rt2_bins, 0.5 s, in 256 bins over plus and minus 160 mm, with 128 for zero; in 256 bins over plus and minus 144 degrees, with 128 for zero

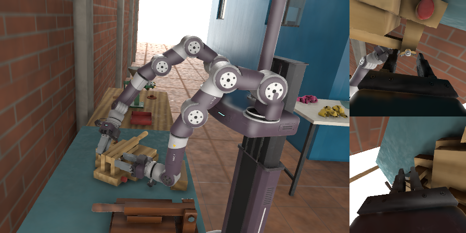R 596 -121 111, 41 57 -71, -47 -54 -70, 17. L 520 -41 112, 75 -66 0, 66 74 -9, 50. Base. Camera 676 906 683, -34 -87 -35, -94 32 10

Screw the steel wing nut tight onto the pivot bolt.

0 128 128 128 128 128 128 254 131 133 123 80 160 111 119 128 128 128
